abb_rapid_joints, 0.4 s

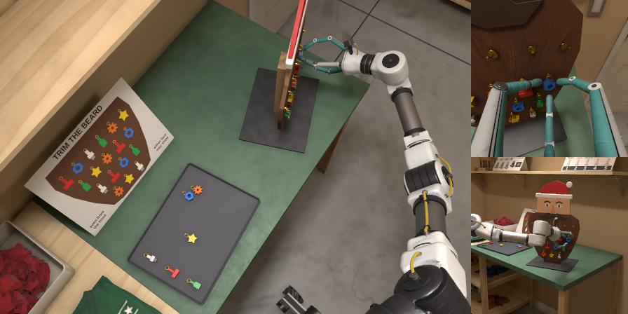R joints 29 49 2 41 -74 55 -141, 716 -613 192, 86 30 -41, 9 -88 -46, 37, tips 0 -25 199, 21 12 200, -22 12 199. Torso joints 500. Base. Camera 195 87 1415, 31 -23 -93, -66 -75 -3
MoveAbsJ [28.5,48.5,1.7,40.8,-74.1,55.2,-141.5], vmax, fine, tool0;
g_MoveTo 37.0;
Set_thumb [0.0,-24.8,199.4];
Set_index [21.5,12.2,199.5];
Set_middle [-21.8,12.5,199.3];
Set_torso [500.5];
Set_base [0.0,0.0,0.0];

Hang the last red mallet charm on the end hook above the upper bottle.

MoveAbsJ [27.2,49.1,2.3,42.2,-73.8,55.2,-140.8], vmax, fine, tool0;
g_MoveTo 33.1;
Set_thumb [0.0,-22.3,198.8];
Set_index [17.5,9.7,198.5];
Set_middle [-18.3,11.0,198.3];
